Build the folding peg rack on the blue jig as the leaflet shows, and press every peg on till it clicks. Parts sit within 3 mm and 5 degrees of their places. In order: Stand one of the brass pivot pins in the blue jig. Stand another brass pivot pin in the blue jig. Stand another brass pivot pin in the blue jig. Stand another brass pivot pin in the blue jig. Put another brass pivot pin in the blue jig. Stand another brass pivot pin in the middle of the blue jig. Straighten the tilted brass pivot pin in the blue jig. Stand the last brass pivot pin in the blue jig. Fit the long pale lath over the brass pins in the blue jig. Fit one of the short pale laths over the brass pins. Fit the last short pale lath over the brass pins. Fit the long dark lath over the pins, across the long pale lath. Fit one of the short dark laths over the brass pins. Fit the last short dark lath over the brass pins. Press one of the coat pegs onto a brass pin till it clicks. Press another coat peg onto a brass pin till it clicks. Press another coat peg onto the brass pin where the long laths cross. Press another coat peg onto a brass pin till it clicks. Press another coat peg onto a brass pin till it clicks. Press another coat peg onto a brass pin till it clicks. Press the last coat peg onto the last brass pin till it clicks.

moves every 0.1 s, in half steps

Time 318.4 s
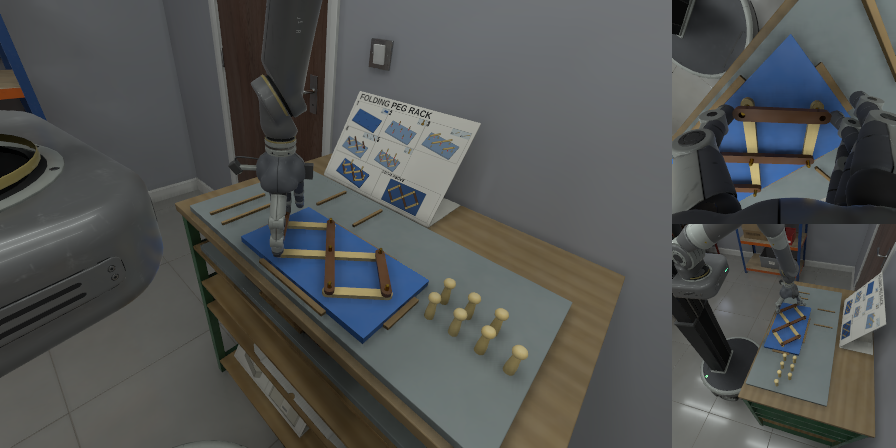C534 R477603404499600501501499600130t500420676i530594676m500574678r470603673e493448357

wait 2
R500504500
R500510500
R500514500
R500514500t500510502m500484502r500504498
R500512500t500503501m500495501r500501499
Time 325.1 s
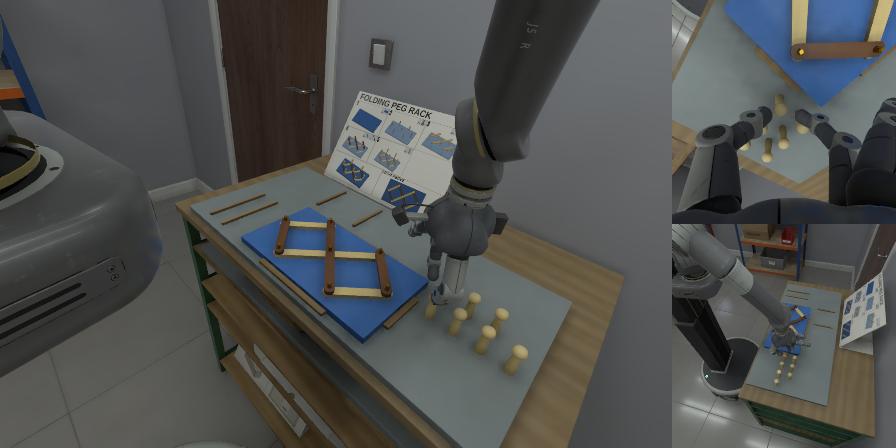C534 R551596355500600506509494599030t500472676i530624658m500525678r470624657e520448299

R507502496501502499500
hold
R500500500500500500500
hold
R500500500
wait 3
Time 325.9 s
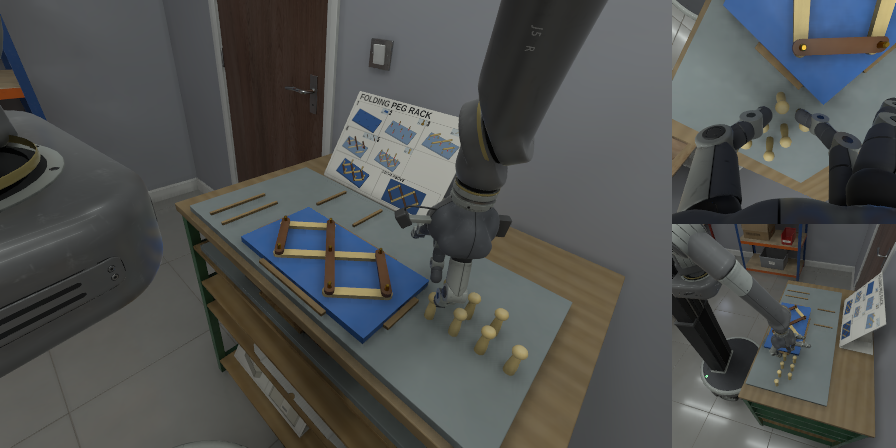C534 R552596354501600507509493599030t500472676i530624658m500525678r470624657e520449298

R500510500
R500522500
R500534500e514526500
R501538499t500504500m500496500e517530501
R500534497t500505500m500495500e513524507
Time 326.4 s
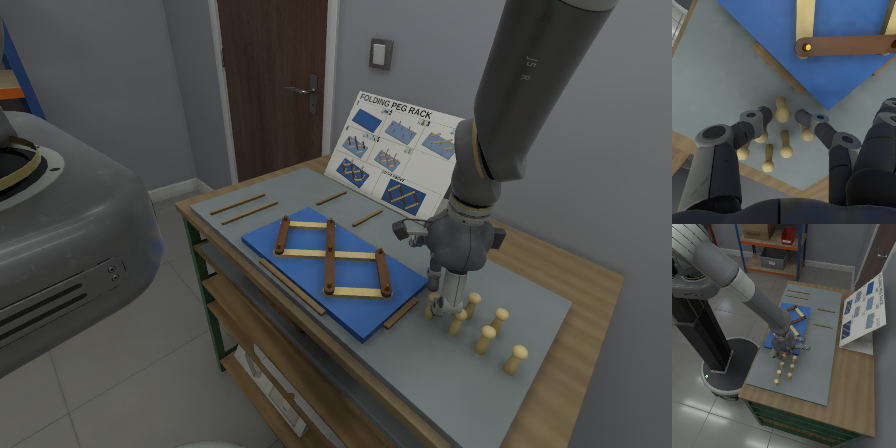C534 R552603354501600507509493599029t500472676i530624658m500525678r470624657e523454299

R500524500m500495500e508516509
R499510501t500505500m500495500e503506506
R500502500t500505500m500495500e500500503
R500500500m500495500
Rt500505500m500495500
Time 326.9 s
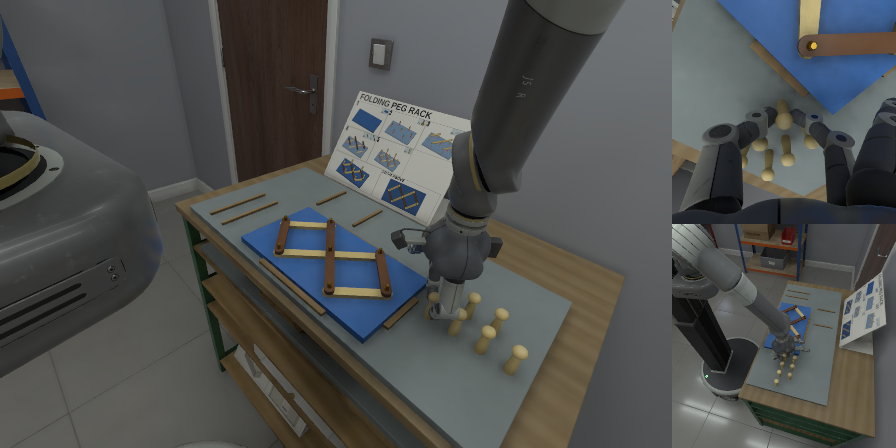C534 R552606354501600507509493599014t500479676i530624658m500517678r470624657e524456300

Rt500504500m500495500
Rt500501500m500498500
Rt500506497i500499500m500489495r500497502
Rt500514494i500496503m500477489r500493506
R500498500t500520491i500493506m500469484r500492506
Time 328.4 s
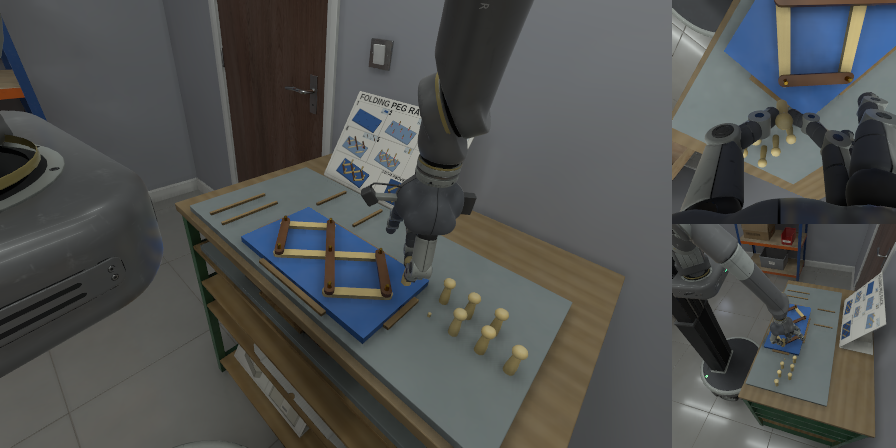C534 R538591360501600507509493599007t500483675i530603673m500513677r470596675e514441303

R467504512
R480506508i500500499
R491504505i500497501
R497502503i500496502
Ri500494503
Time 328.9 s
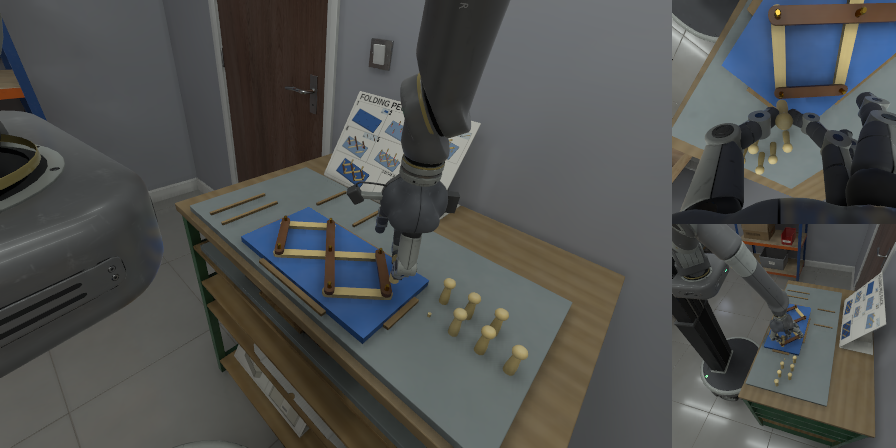C534 R534592362501600507509493599007t500483675i530601674m500513677r470595676e513440307

hold
hold
Ri500497501
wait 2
R492506500501500499500
R486510500502500496500
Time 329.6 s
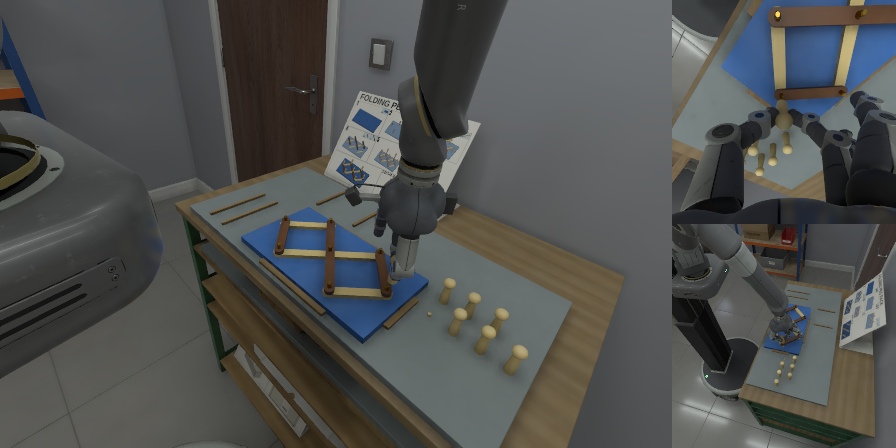C534 R533593362502600507509492599007t500483675i530595676m500513677r470595676e513440307

R487512501
R494512503501500499500
R497512500
R499510499
R500510500
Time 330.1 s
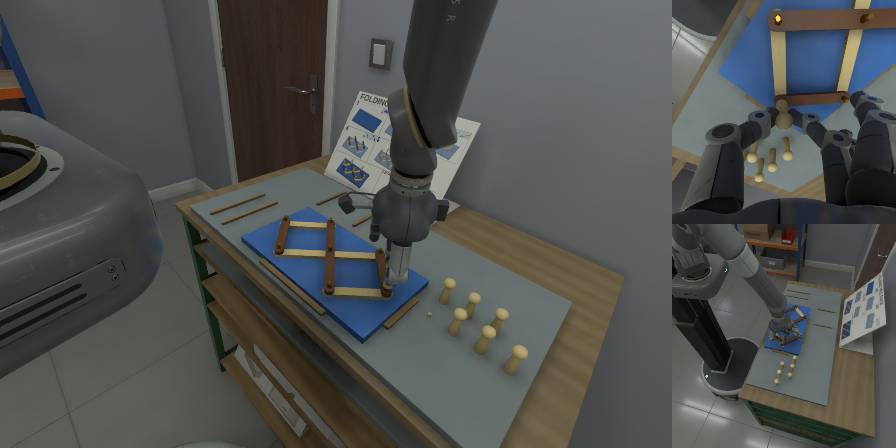C534 R532596362503600508509492599007t500483675i530595676m500513677r470595676e513441311

R500512500
R500516500e508512506
R500520500e510514507
R500520500e507514510
R500522500e505514511
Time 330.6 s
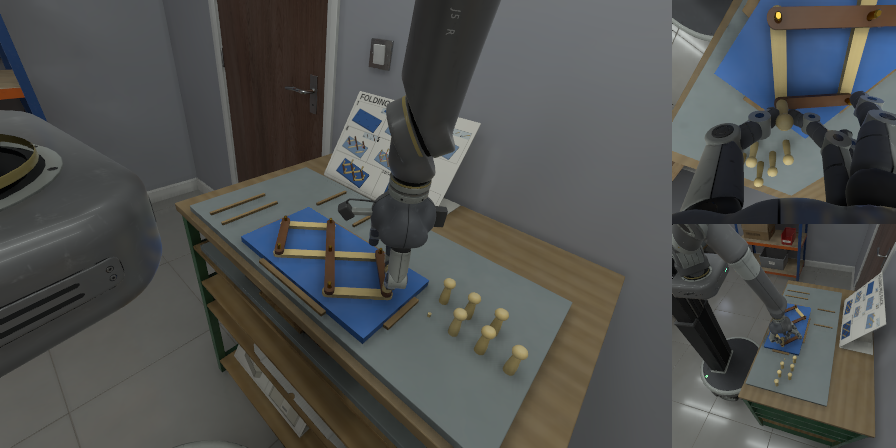C534 R532598362503600508509492599006t500483675i530595676m500513677r470595676e514443312

Re505510509
hold
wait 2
R499518501
R500520500t500514494m500477489
R500514500t500505498m500492497
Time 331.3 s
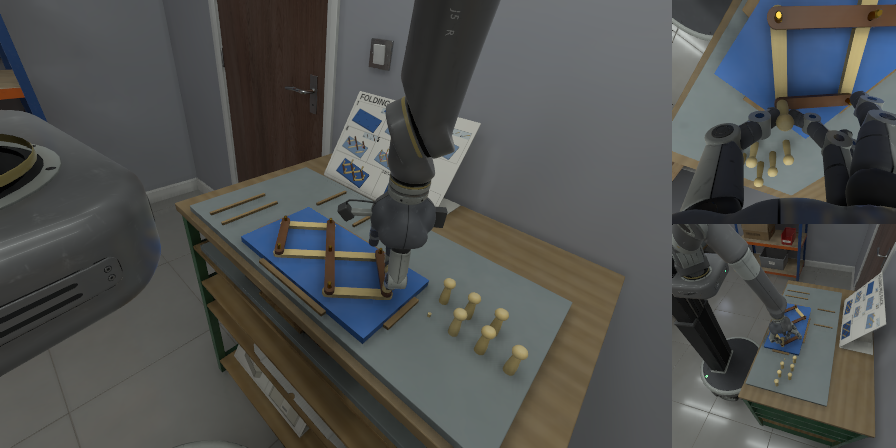C534 R532599362503600508509491599007t500484674i530595676m500514677r470595676e515443313

R499506501t500499500m500500501
R499504501t500498500m500501500
Rt500497500m500502500
Rt500496500m500503499
Rt500490501i500514492m500510500r500514493
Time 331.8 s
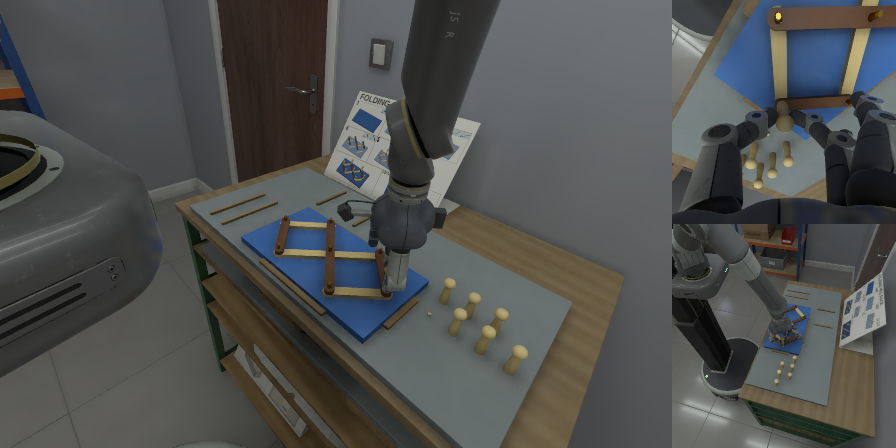C534 R532599362503600508509492599015t500479674i530595676m500518677r470595676e515443313

R501500499t500489501i500517491r500520489
Rt500494501i500517490m500506501
R500498500i500514490r500515489
R500490500i500513490r500512491
R500480500r500509493
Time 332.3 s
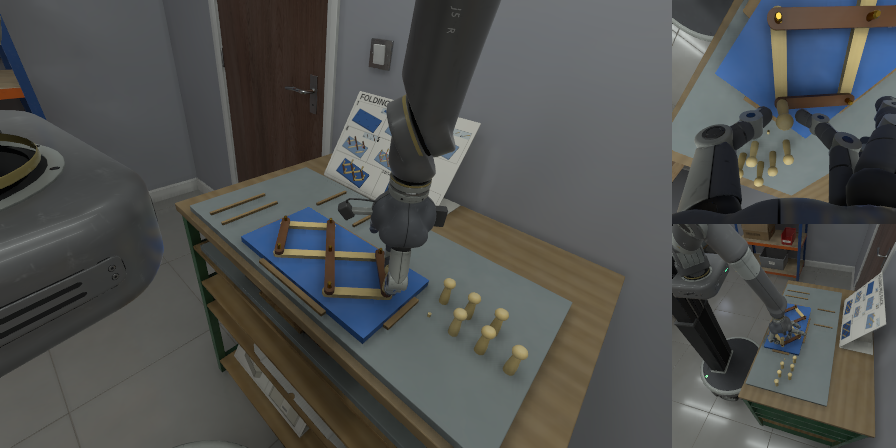C534 R532598362503600508509492599031t500472675i530620660m500526678r470622659e514442312

R500470500i500506495
R501466499r500501499
R509474495r500502498
R517482489
R532488481
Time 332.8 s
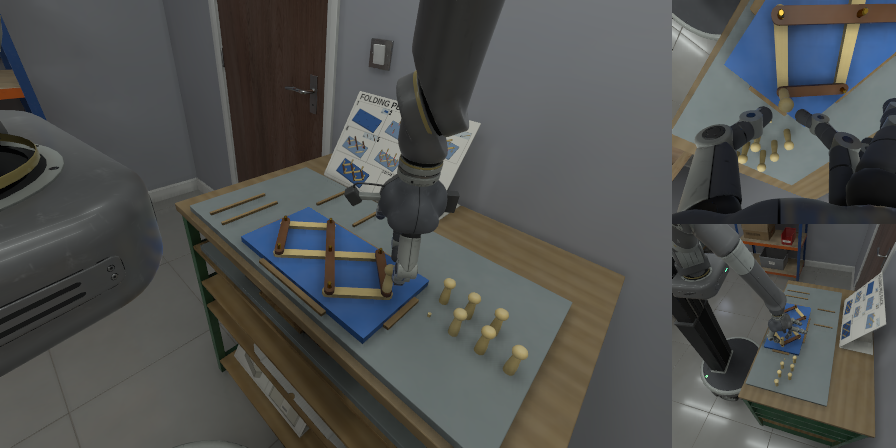C534 R534591361503600508509492599031t500472676i530624657m500526678r470623659e512438307

R545492475r500503497
R562496467499500501500
R573500458e523528446
R575506457500500503500
R569510460
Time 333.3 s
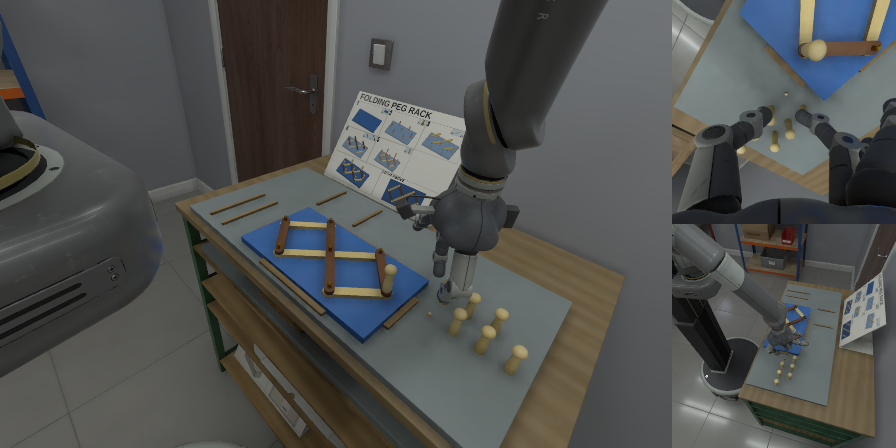C534 R551590351501600507509492599031t500472676i530624657m500526678r470622659e517444294

R555518468
R539526477
R523526487497500500500
R510520493
R501510499
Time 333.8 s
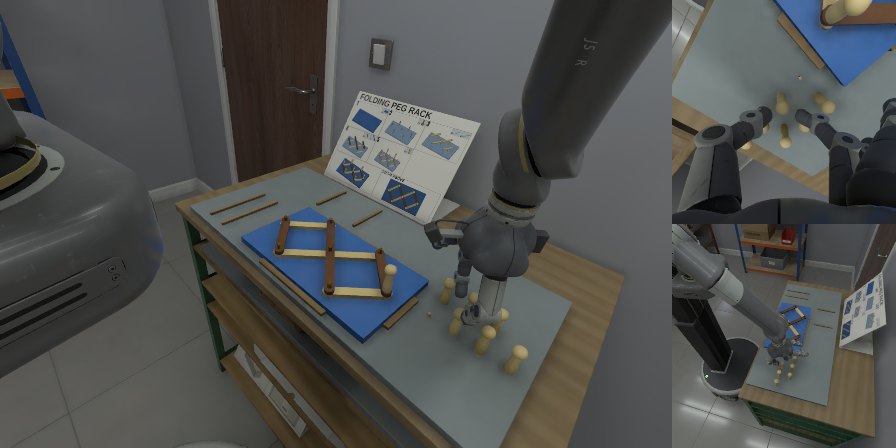C534 R560596345500600506509494599031t500472676i530624657m500526678r470622659e521451290

hold
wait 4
R500500500
hold
hold
R500510500
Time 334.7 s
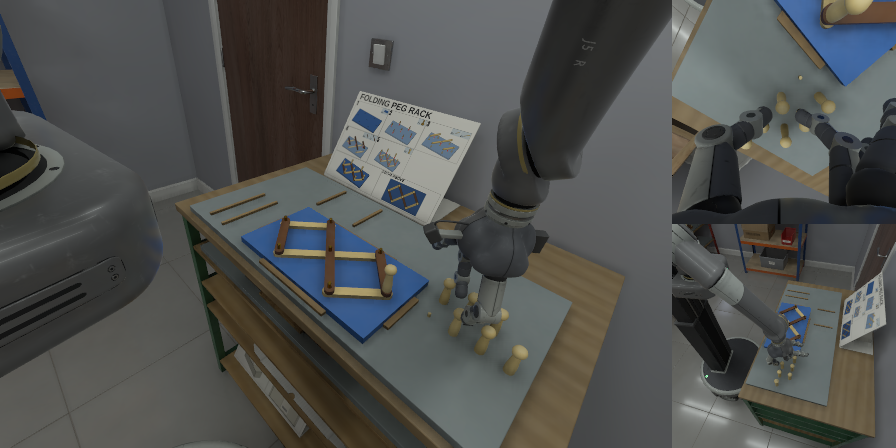C534 R561596345501600506509494599031t500472676i530624657m500526678r470622659e521451291

R500522500503500500500
R501534501
R500540500t500503500m500496500r500502498
R499534501t500504500m500495500
R499522501t500504500m500495500
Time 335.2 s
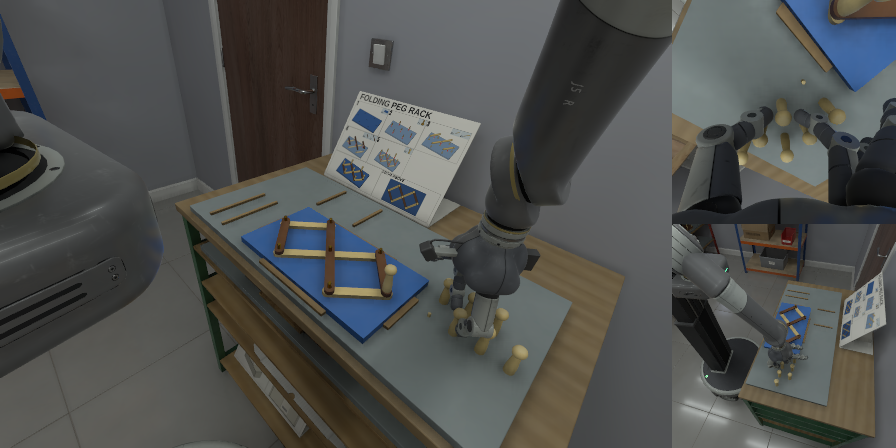C534 R561605345500600508509492599026t500474675i530624657m500523678r470622660e525457292

R500510500t500504500m500495500
Rt500504500m500495500
Rt500504500m500495500
Rt500504500m500495500
Rt500504500m500495500
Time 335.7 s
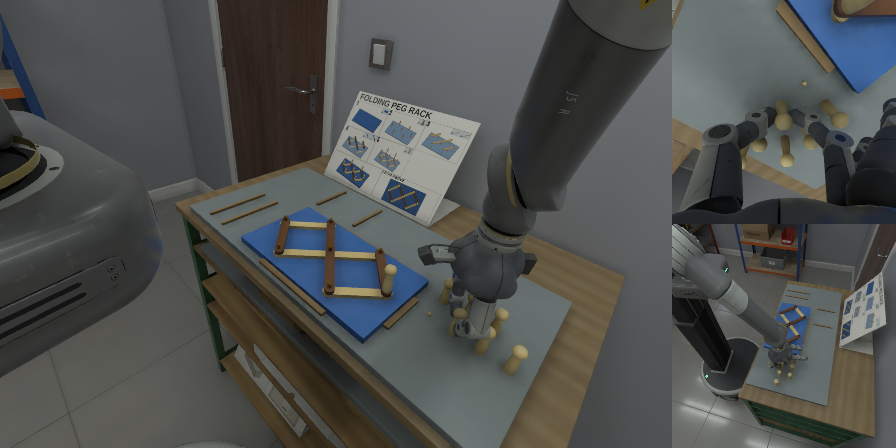C534 R561606345501600508509492599013t500479675i530624657m500516678r470621660e525458293

Rt500504501m500495500
Rt500502499m500495498
Rt500509496i500496504m500483492r500500499
R500498500t500517492i500493505m500473486r500496503
R500490500t500519491i500492506m500471484r500493505
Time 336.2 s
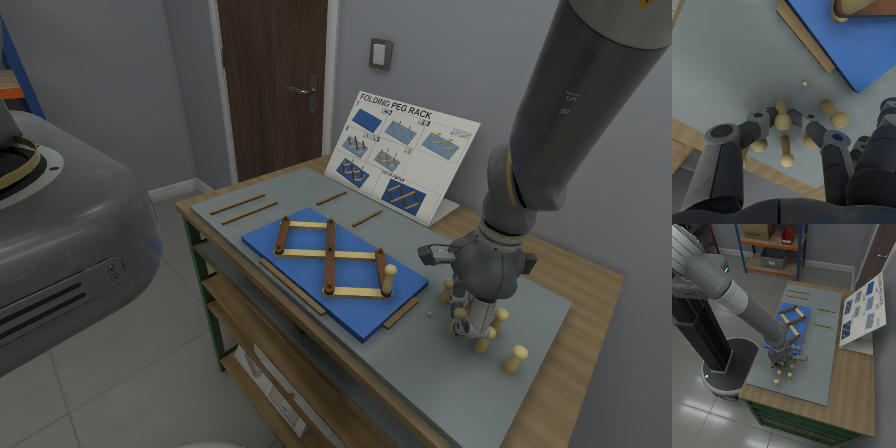C534 R561606345501600508509492599007t500482675i530621660m500512677r470617663e525458292

R500476500t500520491i500492506m500470484r500494504
R497460506i500492505r500497502
R491448514t500519492i500492505r500499500e482468492
R479448533i500492505
R467454553i500494504
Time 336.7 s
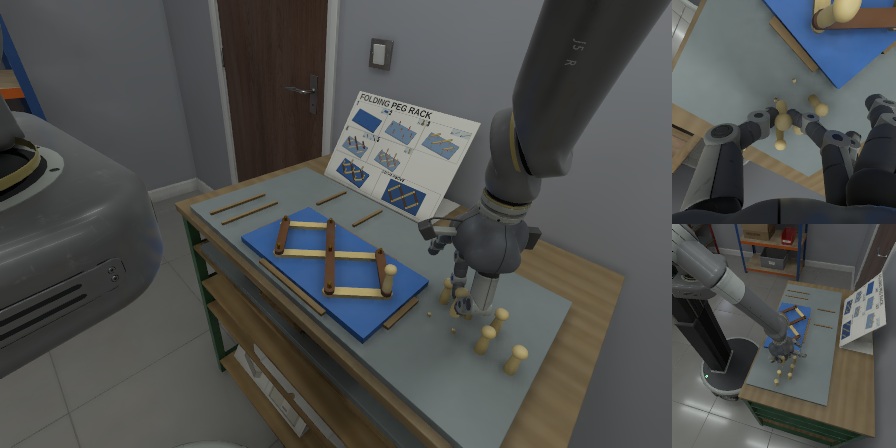C534 R559596348501600508509492599007t500482675i530609667m500512677r470605672e521450292

R457468571i500494504r500504497
R451484582i500494504
R448496585i500493504
R449498586i500493504e494500561
R451500582i500494503m500471485e494504558
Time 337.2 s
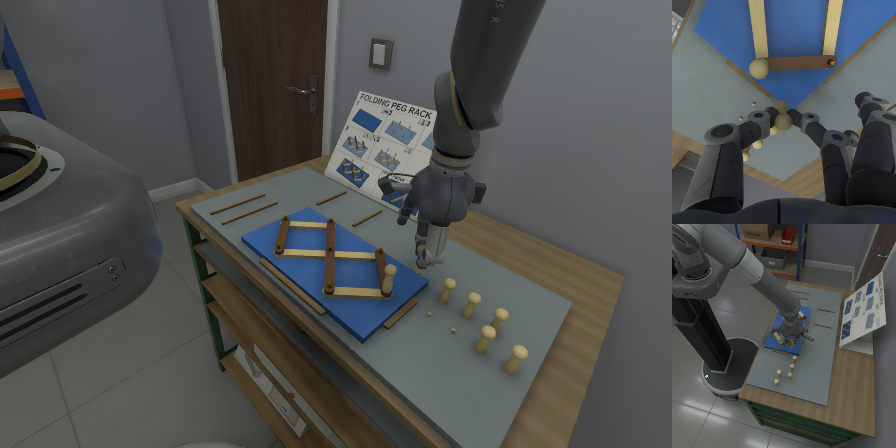C534 R546591369501600507509493599007t500482675i530600674m500512677r470602674e518446308

R452502578e493504556
R460502568
R469502554
R478504538
R485506522
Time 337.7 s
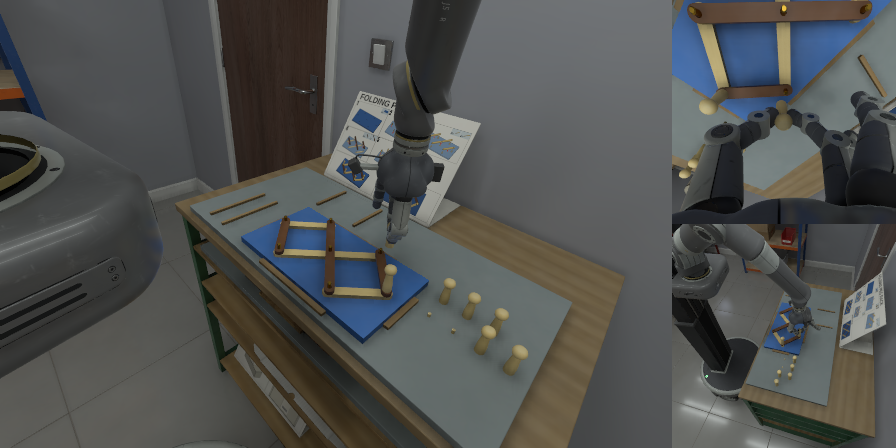C534 R535591388501600507509493599007t500482675i530595676m500512677r470602674e516448321

R493504510
hold
hold
hold
hold
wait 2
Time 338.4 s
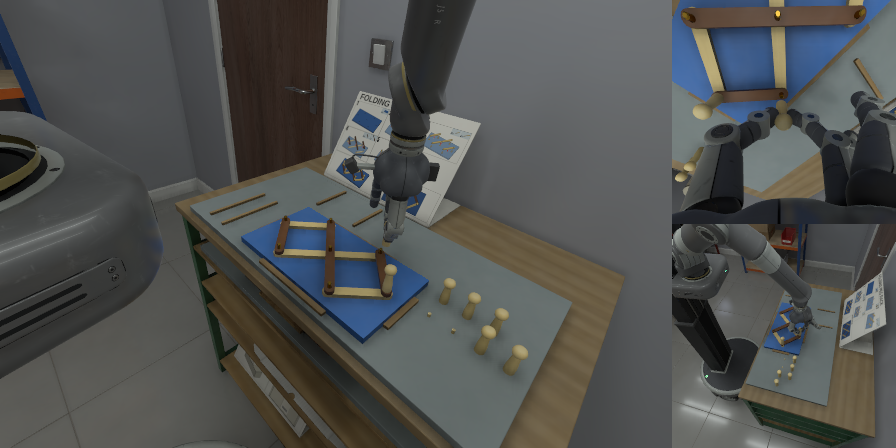C534 R534592389501600508509492599007t500482675i530595676m500512677r470602674e516448322

R493506501501500499500
R486510502500500497500
R489512502500500497500
R496512501
R499512499
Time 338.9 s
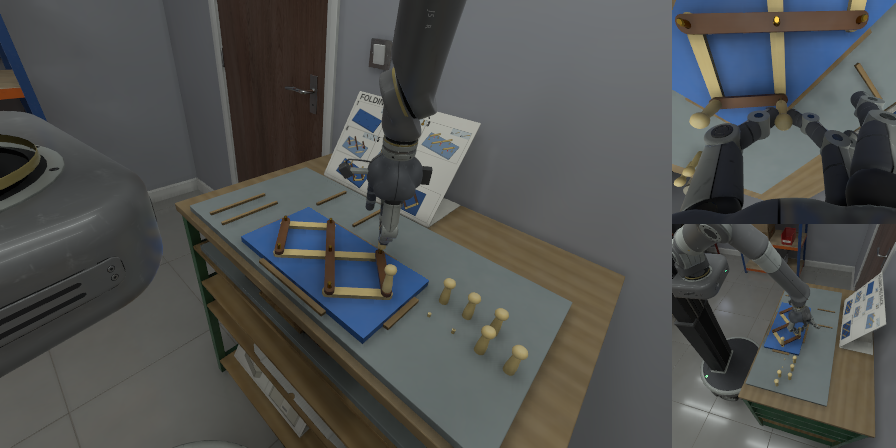C534 R532594390502600508509492599007t500482675i530595676m500512677r470602674e515448325

R500510500
R499510501
R500512500
R500516500
R500518500
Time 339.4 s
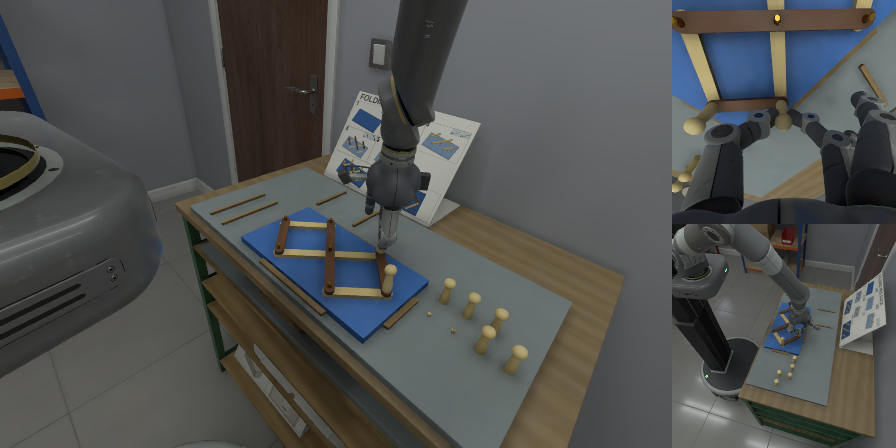C534 R532597390502600508509492599007t500482675i530595676m500512677r470602674e515450326

R500520500
R500520500
R500516500
hold
hold
R500520500
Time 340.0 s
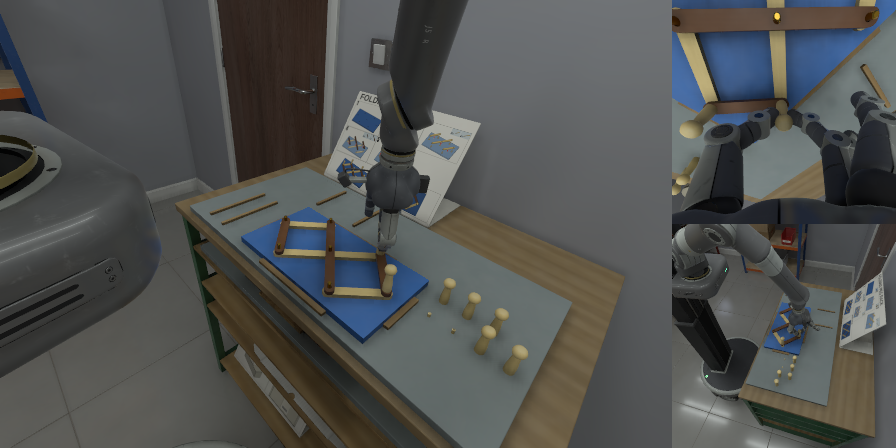C534 R532598390503600508509492599006t500483675i530595676m500512677r470602674e516451327

Rt500514494m500477489r500505497
R499514499t500505498m500492497r500502499
R500506500t500499500m500500501r500501500
R500504500t500498500m500501500r500499500
Rt500497500m500502500
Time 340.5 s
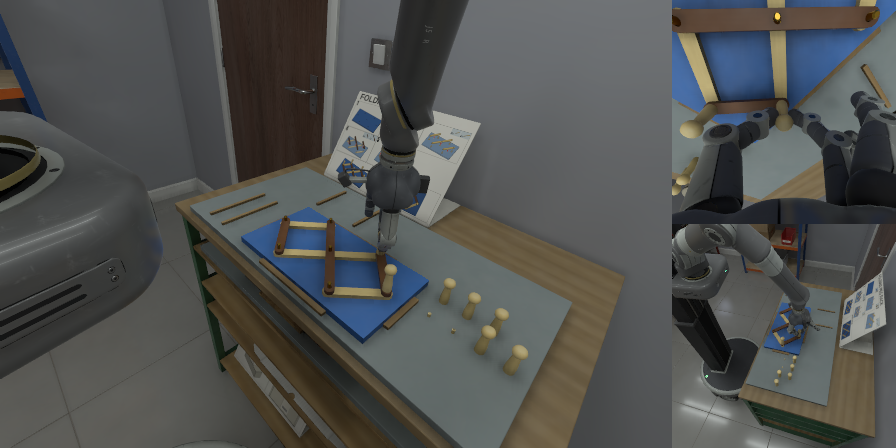C534 R532598390502600508509492599010t500481674i530595676m500515678r470602674e515451327

Rt500496500m500503499r500497502
Rt500489501i500514492m500511500r500510494
Ri500517491m500511500r500515490
Rt500495501i500516490m500507501r500515489
R500498500i500515490r500508494
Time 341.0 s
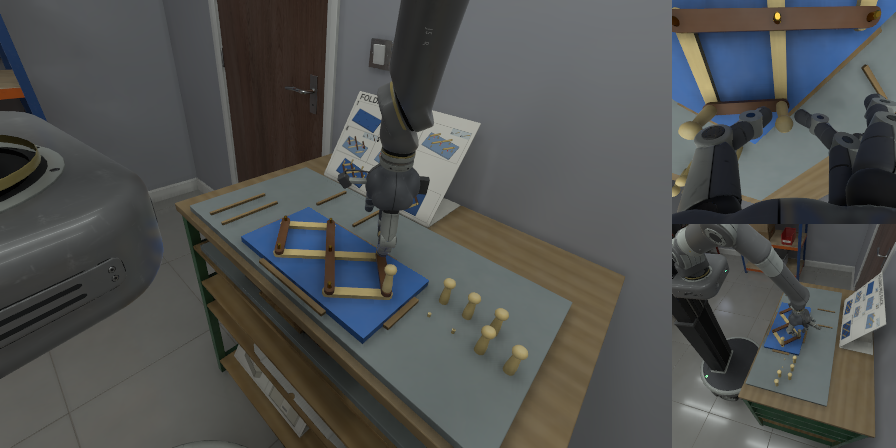C534 R532599390502600508509492599031t500471675i530611668m500526678r470613667e516451327

R500488500i500513490r500505496
R500478500r500505496
R501468499r500505496
R503460497i500505496r500505496e495478477
R512464489i500505496r500505496
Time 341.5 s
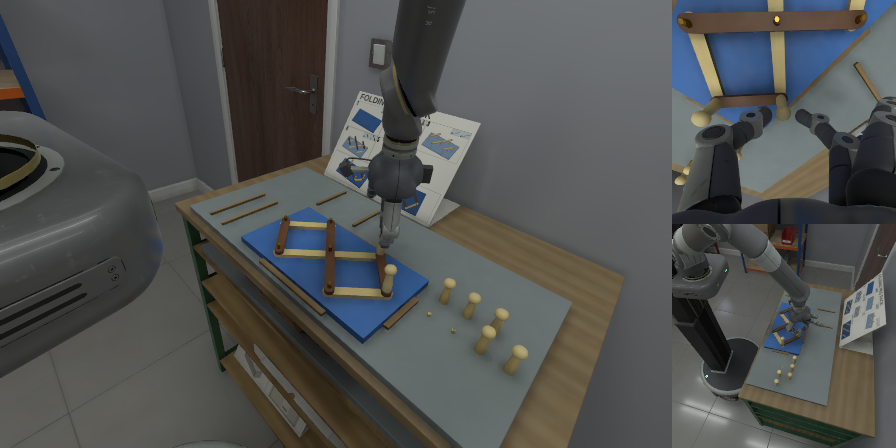C534 R532592390502600508509492599031t500471676i530621660m500526678r470617664e514447323

R526474475r500505496
R545482460r500505496
R560488449499500501500r500505496
R568494441
R571502439
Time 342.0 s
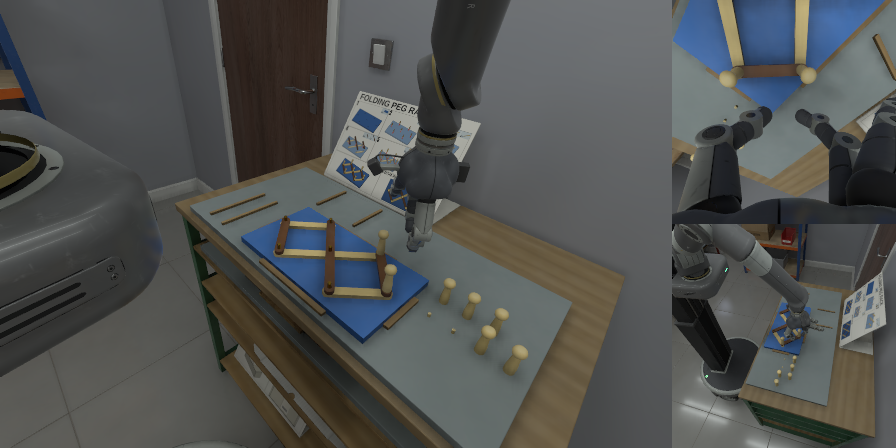C534 R543587380502600508509492599031t500472676i530623658m500526678r470624658e517445312

R568510438499500501500r500502498e524526447
R565518444e524532455
R549528456
R533534471
R517530486500500500500
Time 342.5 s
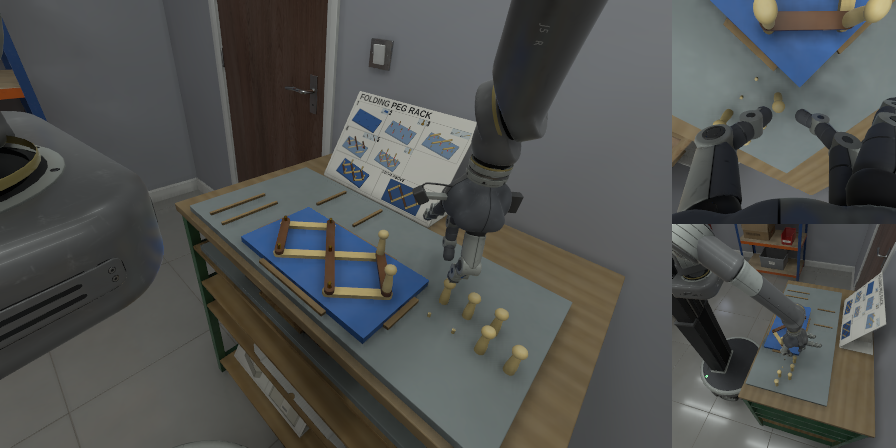C534 R561593365501600507509493599031t500472676i530623658m500526678r470623659e522453302

R507524493
R502512496
hold
R500500500
hold
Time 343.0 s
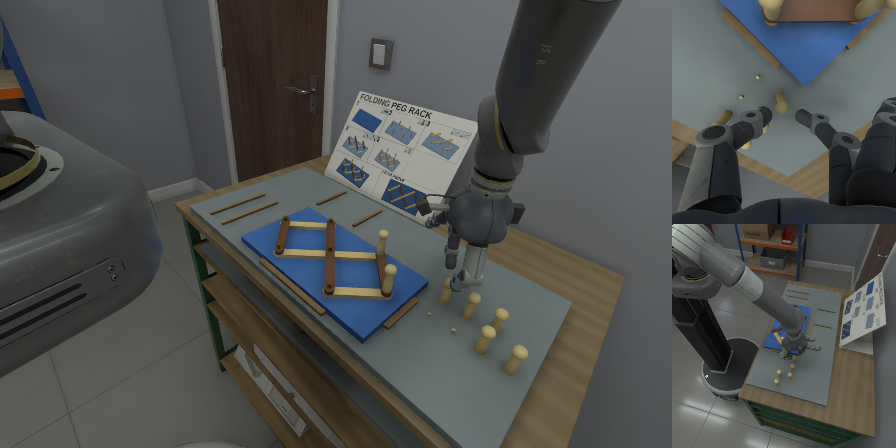C534 R562596364501600507509493599031t500472676i530623658m500526678r470623659e524456302

hold
R499500501
hold
hold
hold
R499510501
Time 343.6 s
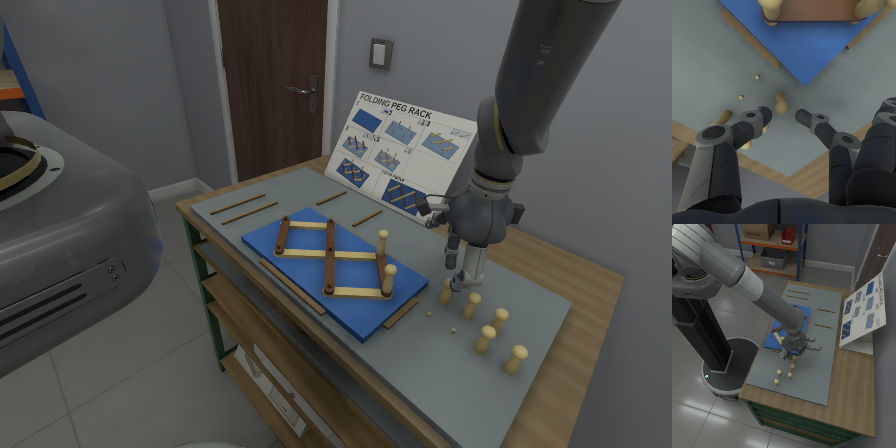C534 R562596364501600507509493599031t500472676i530623658m500526678r470623659e524456302

R499520501
R499532501
R500538500t500504500m500495500r500502498
R500534500
R500524500t500505500m500494500
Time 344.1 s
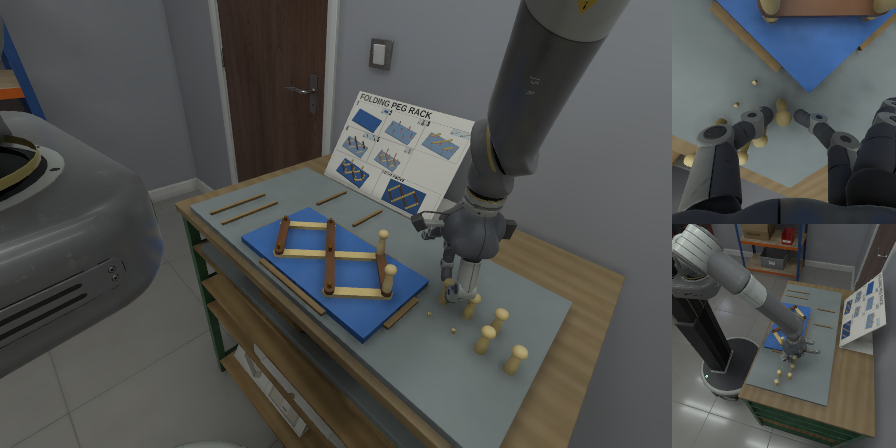C534 R561605364501600507509493599025t500474676i530623658m500523678r470622659e526461304

R500512500t500504500m500494500
Rt500504500m500494500
Rt500504500m500494500
Rt500504500m500494499
Rt500504500m500494499
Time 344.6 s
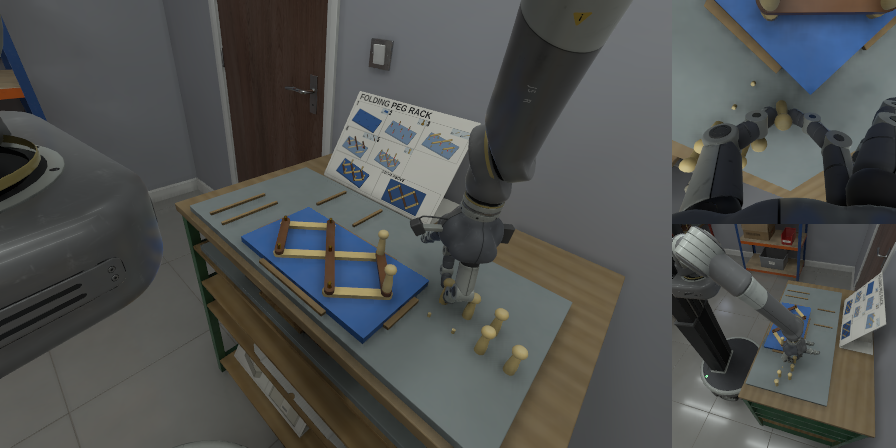C534 R562606364501600507509493599012t500479676i530623658m500514678r470622659e526462305

R500500500499500501500t500500501m500499499
Rt500507497i500499500m500488495r500501499
R499500501t500515494i500496503m500477489r500497502
Rt500520490i500493506m500470484r500493505
Ri500494505r500492506
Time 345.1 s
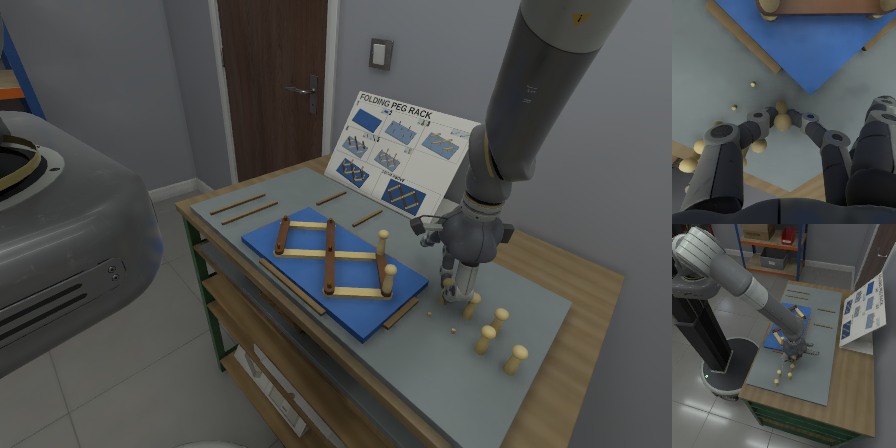C534 R561606364500600507509493599007t500481675i530616665m500512677r470615665e526462305

R500494500t500520491i500495504r500495504
R500482500t500519492i500495504m500470485r500498501
R497466500
R493452501
R481442509i500499501r500502498
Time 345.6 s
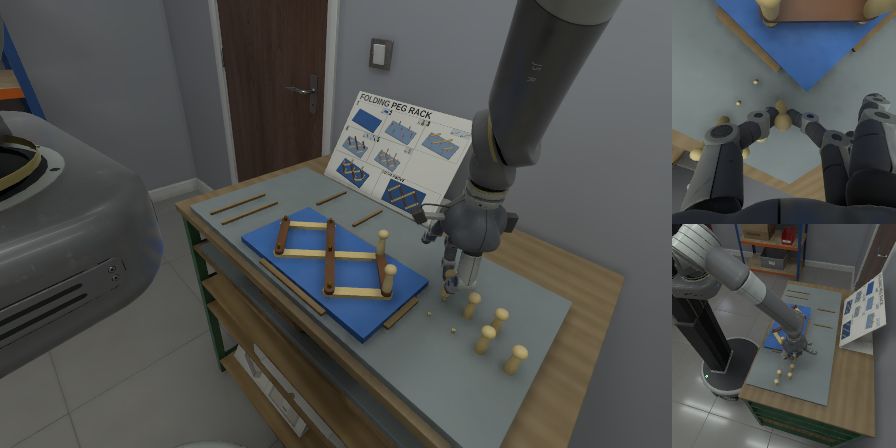C534 R561599364500600507509493599007t500482675i530608670m500512677r470604673e524457304

R463442519
R440452529e473454509
R420468537e474460522
R411484540e473466536
R409494544e475472543
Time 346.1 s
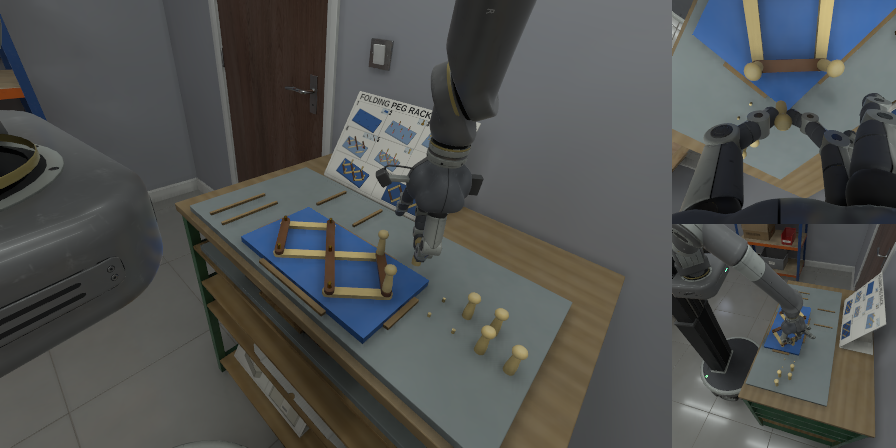C534 R543588372501600507509493599007t500482675i530608670m500512677r470602674e516445309

R410500544e475478546
R410500541e473480550
R410502541e472482551
R412502541e472486551
R422506537
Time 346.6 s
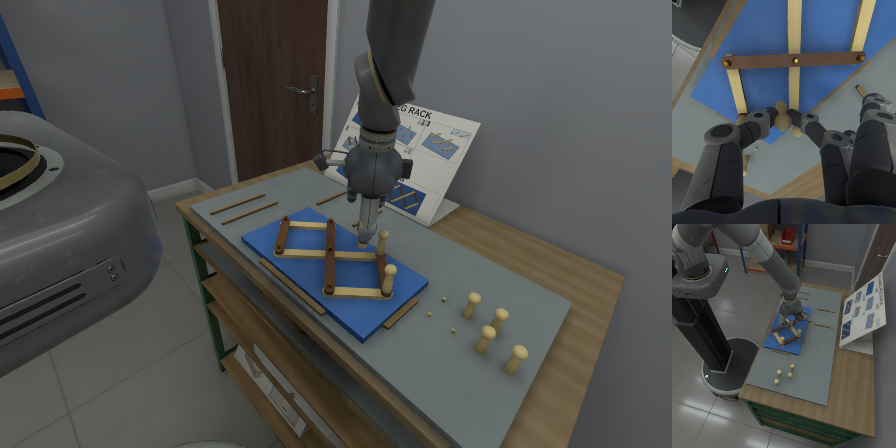C534 R518589384501600506509493599007t500482675i530608670m500512677r470602674e508439323

R437508529
R456512520
R473516512
R487514507
R496506501
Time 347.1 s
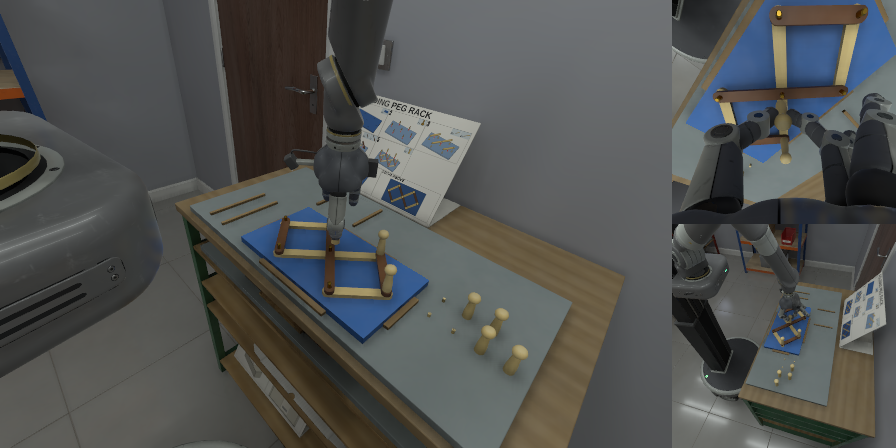C534 R507592389500600506509494599007t500482675i530608670m500512677r470602674e505439332

hold
hold
hold
hold
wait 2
R494504503501500499500
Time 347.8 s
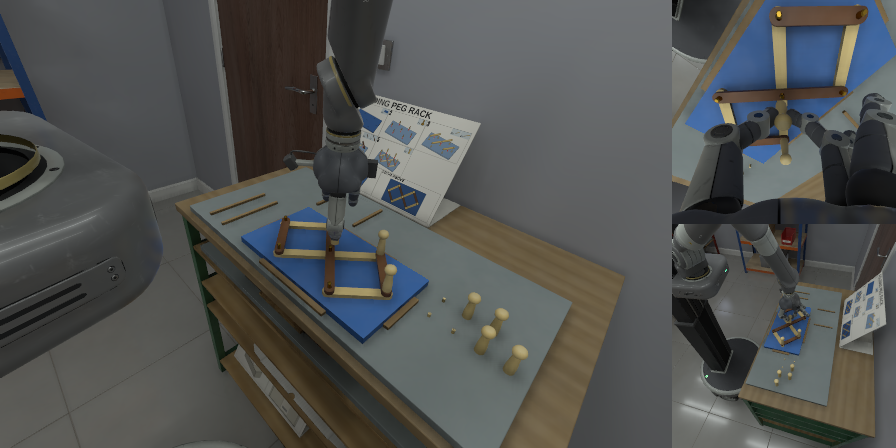C534 R506592389500600507509493599007t500482675i530608670m500512677r470602674e505439332

R487510504503500497500
R487512504503500497500
R493512501
R499510499
R501510499
